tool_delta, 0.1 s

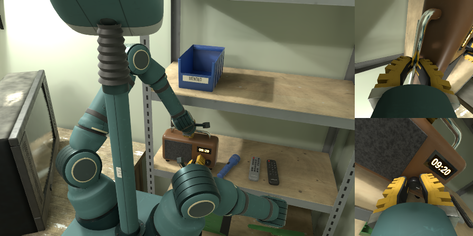R 98 816 1063, 30 0 96, 68 -71 -21, 23. L 69 694 1137, 22 67 71, -19 75 -64, 7. Camera 875, 1 49 87, 100 -1 0

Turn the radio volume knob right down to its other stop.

R499498501500500448492 L500500500500500500494
